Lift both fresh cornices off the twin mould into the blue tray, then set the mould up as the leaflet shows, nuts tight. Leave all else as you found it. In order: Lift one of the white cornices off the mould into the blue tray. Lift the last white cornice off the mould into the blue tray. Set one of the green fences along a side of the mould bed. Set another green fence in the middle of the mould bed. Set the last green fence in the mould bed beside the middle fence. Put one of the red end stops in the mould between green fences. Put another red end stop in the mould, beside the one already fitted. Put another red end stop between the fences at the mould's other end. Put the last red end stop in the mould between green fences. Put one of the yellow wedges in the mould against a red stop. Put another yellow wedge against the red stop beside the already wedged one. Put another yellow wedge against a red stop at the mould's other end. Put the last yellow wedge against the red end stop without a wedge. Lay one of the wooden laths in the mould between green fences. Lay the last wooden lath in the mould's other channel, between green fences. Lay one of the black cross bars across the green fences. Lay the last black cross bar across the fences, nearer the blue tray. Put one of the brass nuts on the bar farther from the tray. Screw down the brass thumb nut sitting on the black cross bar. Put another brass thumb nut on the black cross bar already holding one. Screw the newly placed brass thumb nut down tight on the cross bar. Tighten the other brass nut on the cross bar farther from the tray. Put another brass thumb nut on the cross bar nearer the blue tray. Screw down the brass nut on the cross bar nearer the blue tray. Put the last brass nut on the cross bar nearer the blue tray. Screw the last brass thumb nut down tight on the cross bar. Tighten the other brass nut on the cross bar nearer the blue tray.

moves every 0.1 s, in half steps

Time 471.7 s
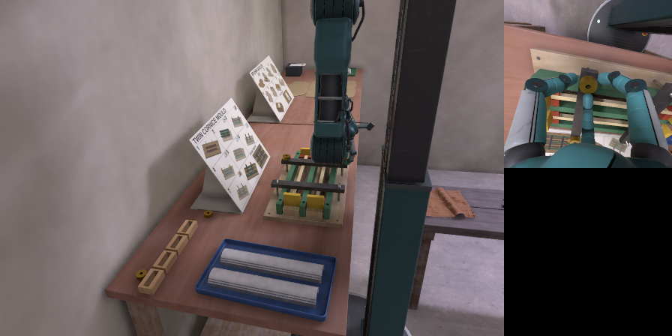C528 R571652542500600500443500418037t500473652i523513653m478513652e542602464

hold
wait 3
R500502500
hold
hold
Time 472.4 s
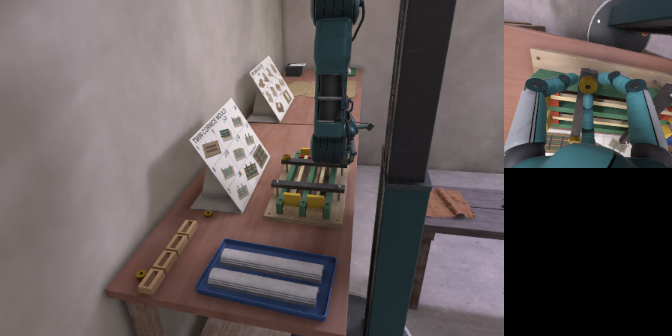C528 R571652541500600500443500418037t500473652i523513653m478513652e542602464

hold
Rt500503501i496498500m503498501
R500500500500502500500t500508501i495497500m508496501
R500500500500504500500t500511500m504498500
R500500500500508500500t500506500i495497500m506497500
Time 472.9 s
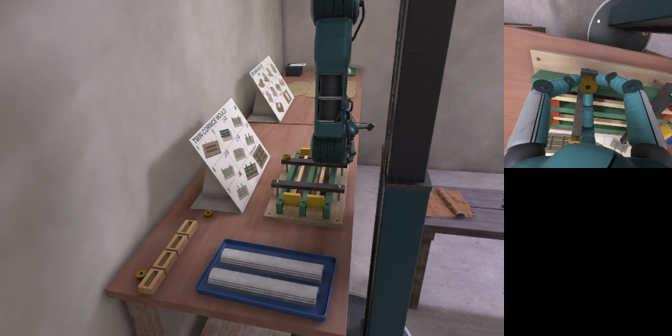C528 R571652541500600500442500419027t500479653i520511653m482510653e542602464

R500500500500516500500t500505497i493496496m508495496
R499500498500530500500t500516491i478488487m523487487
R499500498500562500500t500526484i467481476m533481475
R500500500500592500500t500529482i465480473m536480471
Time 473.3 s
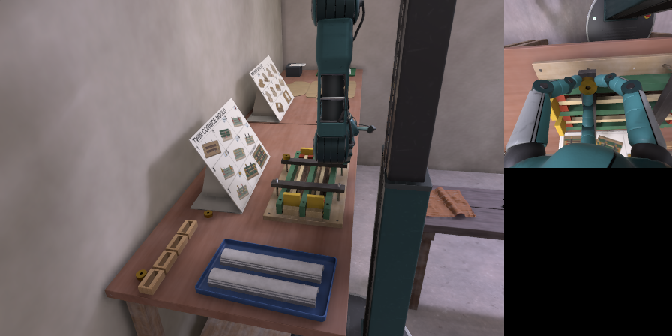C528 R571652541500600500424500435023t500480652i518510652m484509652e544603466

R500498500500608500500
R498498501500612500500
R498498501500612500500m536479471
R498498501500606500500
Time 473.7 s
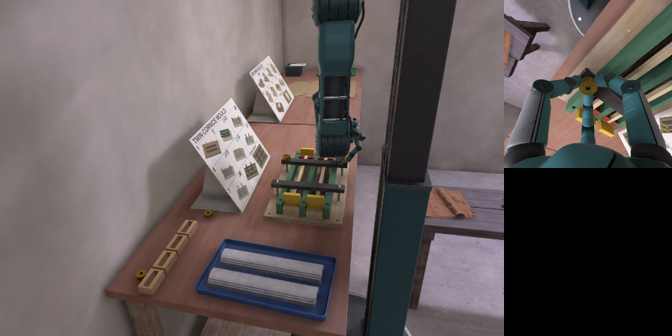C528 R571652541500600501401500517022t500481651i517510652m484509652e547604477

R498498501498568501500
hold
R498496501498504501500
hold
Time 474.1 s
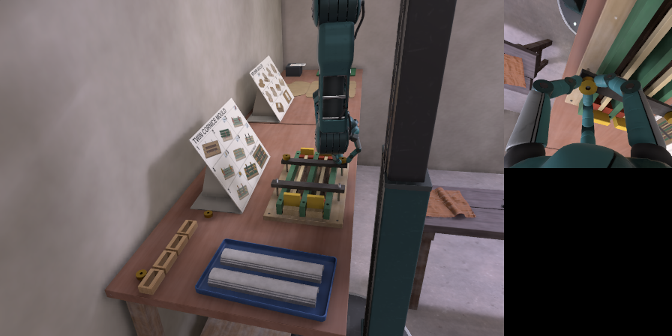C528 R571652541500600500407500537022t500481651i517510652m484509652e548605483

hold
R498498501500498500500t500522489i473485482m529483480
R498498501500494500500t500508497i490494495m511494495
R498498501500488500500t500499500i501500500m499500500
R498498501500476500500t500499500
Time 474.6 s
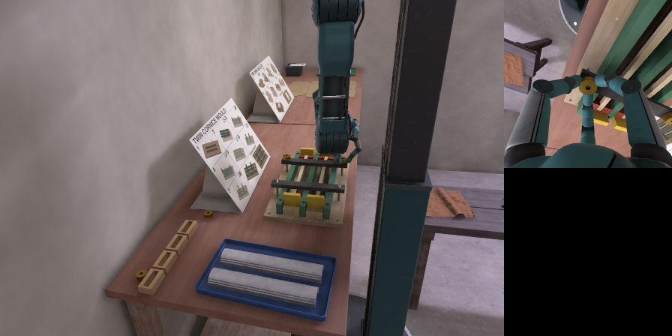C528 R571652541500600500406500533024t500480652i518511652m483510653e548605482

R498500501500442500500t500499499i501501500m499501500
R498500501500408500500t500499499i501501499m499501499
R499500498500388500500t500497499i503502499m495503499
R501500497500384500500t500495500i504502500m495503500
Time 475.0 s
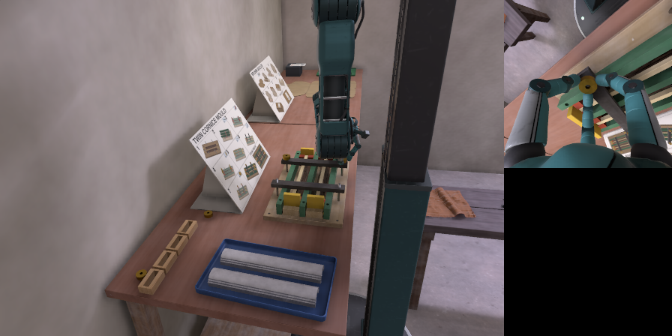C528 R571652542500600499403500477029t500477652i520512652m481511652e547604473

R501500497503390501500
R499500498503398501500t500498501
R500500500502428499500
R501500502502466499500
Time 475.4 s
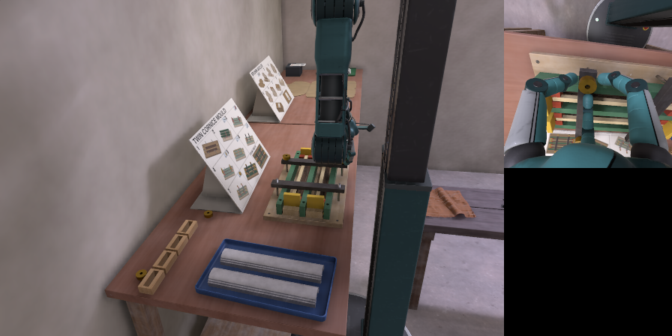C528 R570652541500600500440500420037t500473652i523513652m477513653e543602464

hold
hold
R501500497t500501500m501499500
R501500497500502500500t500507500i495497501m505497500
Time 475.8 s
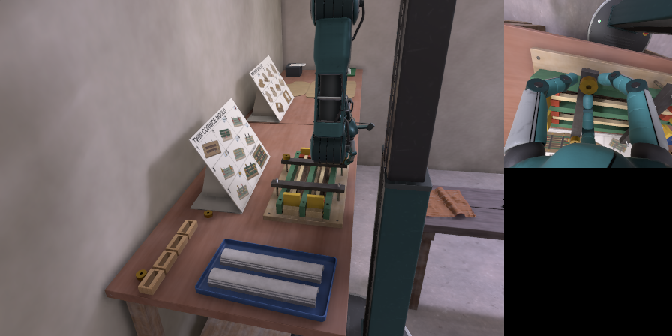C528 R571652542500600500443500418037t500473652i523513652m477513653e542602464

R499500498500506500500t500511500i491495501
R500500500500508500500t500505500m505497500
R500500500500516500500t500500499m505497500
R500500500500530500500t500507497i492495496m507496497
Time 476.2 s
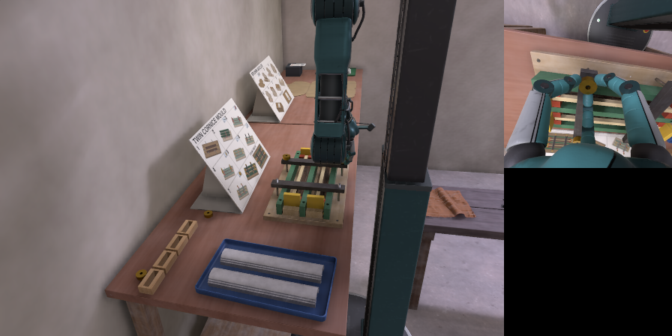C528 R571652541500600500438500422026t500478653i518510654m481511653e543602464

R498500501498562501500t500519491i479488486m520488488
R498500501498592501500t500530485i467481475m531482477
R500500500500608500500t500530483i467480474m532481475
R500500500499612498500t500532481i464479471m534480473
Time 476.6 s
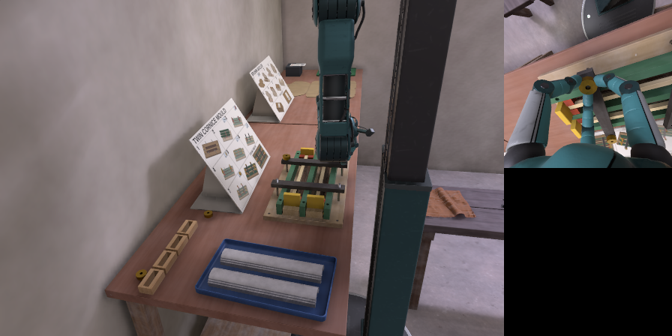C528 R571652541499600500405499468022t500481652i517510653m483510652e546604471

R497498499499612498500i464479470
R497498499500604500500
R499498498498568501500
hold
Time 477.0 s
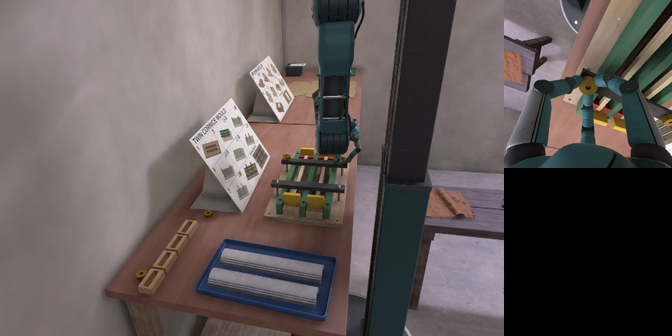C528 R571652541500600500406500535021t500481652i517510653m484509652e548605482

Rt500528484i466480474m531482477
Rt500525486i469481477m528483480
Rt500519491i476485485m522487487
R497498499501498502500t500507497i491495496m508495496
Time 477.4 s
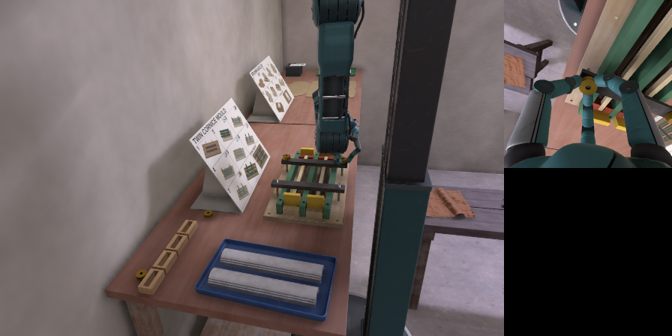C528 R571652541500600500407501537022t500481652i517510653m483510652e548605483

R497498499501496502500t500499500i501500500m499500500
R497500499500488500500
R499500498500476500500t500499499i501501499m499501499
R499500498500442500500t500499499i501501499m499501499
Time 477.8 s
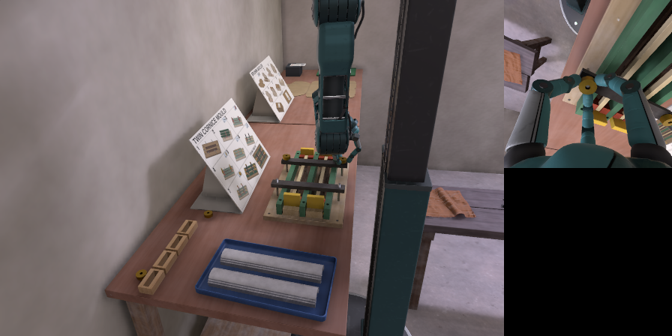C528 R571652541500600500404500528027t500478653i519511653m481511652e548605482

R500500500501408502500t500495500i506503500m496502500
R500500500503388501500t500494500i506503500m495503500
R500500500502386499500t500495500i504502500m497502501
R499500498502390499500t500499500
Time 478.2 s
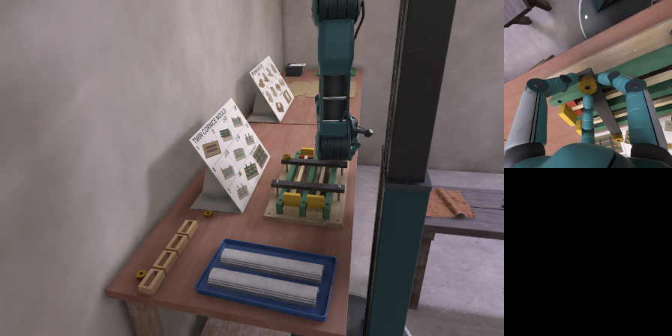C528 R571652541499600499409499458038t500473652i524514653m477513652e546603470

R500498500502396499500
R500498500502426499500
R501500502502466499500i499500500
hold
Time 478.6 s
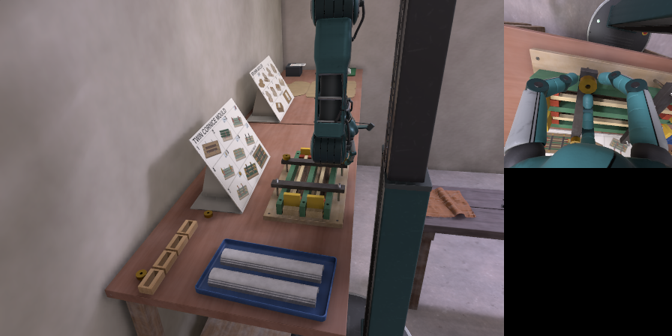C528 R570652541500600500442500418037t500473652i524514653m477513653e542602464

R502500499
hold
Rt500501500i499499500m502499500
Rt500507500i494497500m505497500
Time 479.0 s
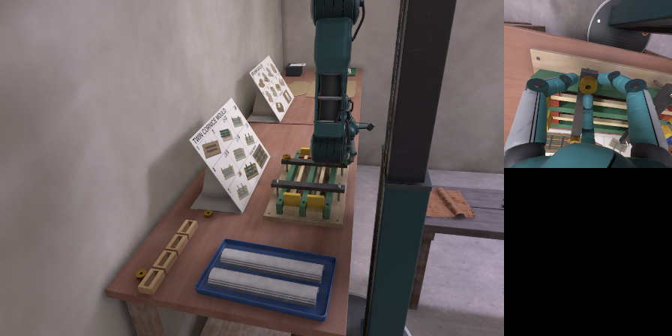C528 R571652541500600500442500418036t500473652i523513653m477513653e542602464

R500500500500502500500t500510500i494496500
R500500500500504500500t500505500i495497500m505497500
R500500500500506500500t500499500m505497500
R499500498500514500500t500509496i489494495m510494495
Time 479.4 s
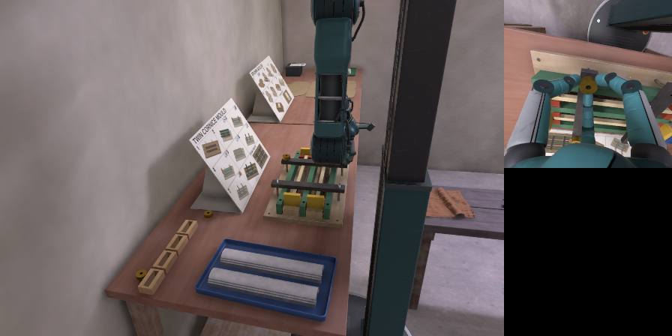C528 R571652541500600500440500420027t500478653i519511653m482510653e542602464

R499500498500522500500t500521490i476486485m523487486
R500502500500550500500t500525488i472484482m526485482
R498500501498584501500t500525486i471483480m528484480
R498500501500606500500t500527484i469482477m531482476
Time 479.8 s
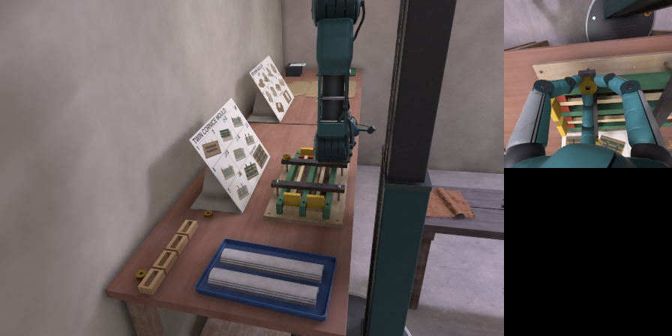C528 R571652541500600500417500445022t500481652i517510652m483510652e545603467

R498500501500612500500t500529482i466480473m534480472
R498498501500614500500t500529482
R498498501498612501500
R498498501498582501500
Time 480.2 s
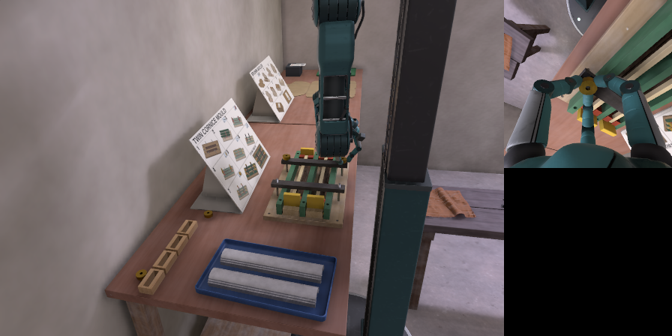C528 R571653541500600501402500520022t500481652i517510652m483510652e547605479

R498498501498538501500
R498498501500510500500
hold
Rt500526485i469482477m532481476
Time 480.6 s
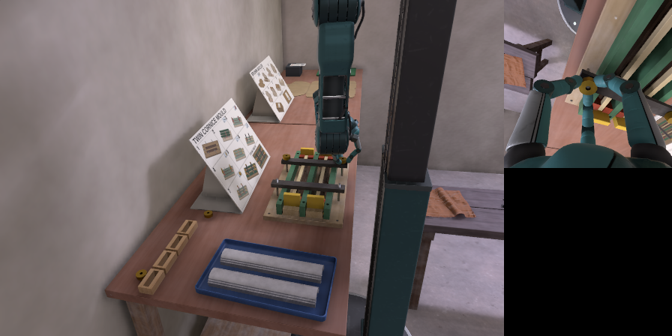C528 R571652541500600501407500537022t500481652i517510652m483510652e548605483

Rt500525486i470482478m531482477
R498498501498498501500t500512495i485491492m515491492
R498498501500496500500t500499500i499500500m500500501
R498498501500492500500i501500500m499500500
